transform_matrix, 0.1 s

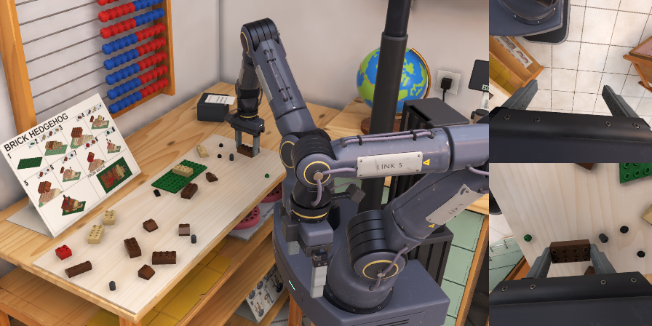R 94 -649 79, -1 0 -100, 59 -81 0, 62. L 241 269 338, 0 0 -100, 0 100 0, 110. Base. Camera 564 1016 1021, -23 -83 -50, -97 26 1
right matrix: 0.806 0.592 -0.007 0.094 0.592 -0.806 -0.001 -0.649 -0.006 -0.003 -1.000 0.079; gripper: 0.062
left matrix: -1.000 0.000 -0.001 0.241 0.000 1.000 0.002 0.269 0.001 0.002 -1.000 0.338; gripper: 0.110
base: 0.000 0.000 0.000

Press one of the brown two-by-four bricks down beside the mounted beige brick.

right matrix: 0.782 0.623 -0.004 0.157 0.623 -0.782 0.002 -0.643 -0.001 -0.004 -1.000 0.079; gripper: 0.053
left matrix: -1.000 0.000 -0.001 0.241 0.000 1.000 0.001 0.270 0.001 0.001 -1.000 0.338
